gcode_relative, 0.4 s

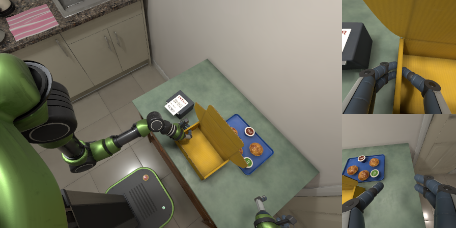R 514 -349 1089, 70 0 -72, 0 -100 0, 65, tips 0 -42 145, 12 40 147, -12 40 147. L 493 111 925, 67 -1 -75, -1 -100 0, 5, tips 0 11 145, 12 -11 146, -12 -11 146. Base. Camera 223 -109 1830, 25 35 -90, 83 -56 1

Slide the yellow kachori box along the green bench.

T1 G91 G1 X0.0 Y0.0 Z0.0 A0.0 B0.0 C0.0 S65.1
T2 G91 G1 X0.3 Y29.0 Z0.3 A0.0 B0.0 C0.0 S0.0
